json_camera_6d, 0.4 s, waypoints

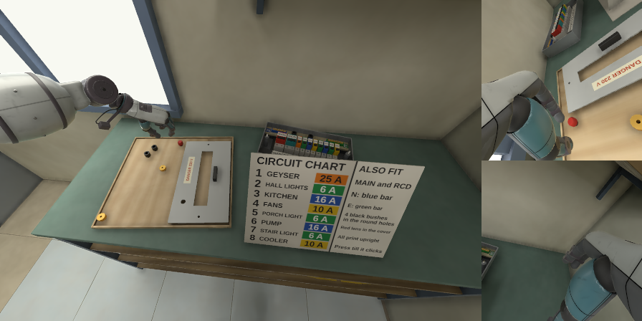R 564 -60 319, 0 62 79, 54 -66 52, 119, tips 21 -14 152, 30 130 154, 6 130 155. L -312 -108 750, -5 45 89, -97 19 -15, 15, tips 21 -33 153, 23 -83 155, 9 -54 93. Base. Head 3 52. Camera 624, 0 -62 -78
{"right": {"position": [0.564, -0.060, 0.319], "rotation": [-0.843, -0.424, 0.331, 0.538, -0.662, 0.522], "gripper": 0.119, "thumb": [0.021, -0.014, 0.152], "index": [0.030, 0.130, 0.154], "middle": [0.006, 0.130, 0.155]}, "left": {"position": [-0.312, -0.108, 0.750], "rotation": [0.239, 0.873, -0.424, -0.970, 0.194, -0.147], "gripper": 0.015, "thumb": [0.021, -0.033, 0.153], "index": [0.023, -0.083, 0.155], "middle": [0.009, -0.054, 0.093]}, "base": [0.000, 0.000, 0.000], "head": [0.051, 0.903]}

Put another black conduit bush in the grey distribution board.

{"right": {"position": [0.564, -0.060, 0.320], "rotation": [-0.844, -0.421, 0.334, 0.537, -0.663, 0.522], "gripper": 0.119, "thumb": [0.021, -0.014, 0.152], "index": [0.030, 0.130, 0.154], "middle": [0.006, 0.130, 0.155]}, "left": {"position": [-0.377, -0.081, 0.778], "rotation": [0.262, 0.870, -0.418, -0.963, 0.209, -0.170], "gripper": 0.015, "thumb": [0.021, -0.032, 0.153], "index": [0.022, -0.083, 0.154], "middle": [0.008, -0.055, 0.092]}, "base": [0.000, 0.000, 0.000], "head": [0.051, 0.903]}
